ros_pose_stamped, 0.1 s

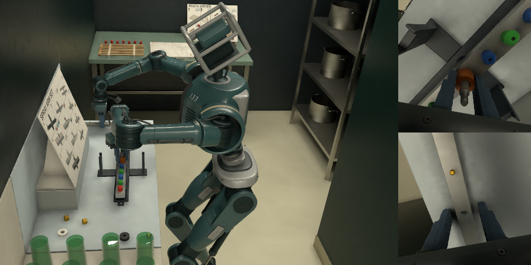R 501 -394 16, -1 0 -100, 0 100 0, 40. L 393 9 76, -1 0 -100, 86 51 -1, 25. Base. Camera 311 1460 1043, -13 -86 -50, -99 12 6
right_pose: {position: {x: 0.5014, y: -0.3945, z: 0.0157}, orientation: {x: 0.000, y: -1.000, z: 0.000, w: 0.007}}
right_gripper: {position: 0.0405}
left_pose: {position: {x: 0.3926, y: 0.0090, z: 0.0758}, orientation: {x: -0.496, y: -0.868, z: 0.001, w: 0.005}}
left_gripper: {position: 0.0248}
base: {forward: 0.0000, left: 0.0000, turn_left: 0.000}

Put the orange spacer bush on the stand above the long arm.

right_gripper: {position: 0.0005}
left_pose: {position: {x: 0.3927, y: 0.0090, z: 0.0746}, orientation: {x: -0.497, y: -0.868, z: 0.002, w: 0.005}}
left_gripper: {position: 0.0448}
base: {forward: -0.0002, left: -0.0001, turn_left: 0.000}
